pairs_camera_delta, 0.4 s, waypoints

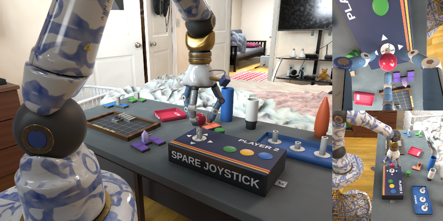R 93 17 708, 3 95 31, -100 6 -7, 54, tips 0 -35 147, 31 18 147, -30 18 147. Base. Camera 367, -4 -95 -31

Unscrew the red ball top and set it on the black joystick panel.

position x=+0 y=+0 z=+0 rotation rx=+1.7 ry=+48.1 rz=+15.8 grip=+1 thumb thumb_x=+0 thumb_y=-1 thumb_z=+0 index index_x=+0 index_y=+0 index_z=+0 middle middle_x=+0 middle_y=+0 middle_z=+0 | base forward=+0 left=+0 turn_left=+0.0
